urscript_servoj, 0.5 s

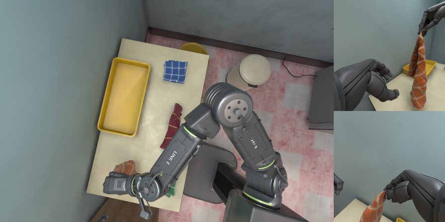R joints 127 37 -118 119 49 -46 107, 543 -28 351, 29 37 -88, 94 8 34, 0, tips 13 43 101, 19 47 107, 3 37 105, -11 38 102, -23 40 92. L joints 119 55 -143 108 34 12 104, 530 142 227, -4 -70 -72, -92 31 -25, 34, tips 13 -16 104, 17 -62 105, 3 -63 105, -11 -63 102, -23 -64 92. Torso joints 716. Base. Camera 418 -282 995, 2 -7 -100, -96 -27 0
servoj([2.2210, 0.6385, -2.0665, 2.0842, 0.8621, -0.7975, 1.8641]) # right
rq_move(255) # right
set_thumb([0.013, 0.043, 0.101]) # right
set_index([0.019, 0.047, 0.107]) # right
set_middle([0.003, 0.037, 0.105]) # right
set_ring([-0.011, 0.038, 0.102]) # right
set_little([-0.023, 0.040, 0.092]) # right
servoj([2.0823, 0.9677, -2.4878, 1.8895, 0.5971, 0.2069, 1.8211]) # left
rq_move(146) # left
set_thumb([0.013, -0.016, 0.104]) # left
set_index([0.017, -0.062, 0.105]) # left
set_middle([0.003, -0.063, 0.105]) # left
set_ring([-0.011, -0.063, 0.102]) # left
set_little([-0.023, -0.064, 0.092]) # left
set_torso([0.716])
set_base([0.000, 0.000, 0.0000])

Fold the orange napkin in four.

set_thumb([0.016, 0.063, 0.090]) # right
set_index([0.016, 0.026, 0.097]) # right
set_middle([0.004, 0.031, 0.101]) # right
set_ring([-0.011, 0.039, 0.102]) # right
set_little([-0.023, 0.041, 0.092]) # right
servoj([1.6062, 1.1245, -2.0262, 1.9305, 0.7967, 0.0311, 1.7738]) # left
set_thumb([0.013, -0.015, 0.104]) # left
set_index([0.018, -0.063, 0.105]) # left
set_middle([0.004, -0.063, 0.105]) # left
set_base([0.000, 0.000, -0.0001])
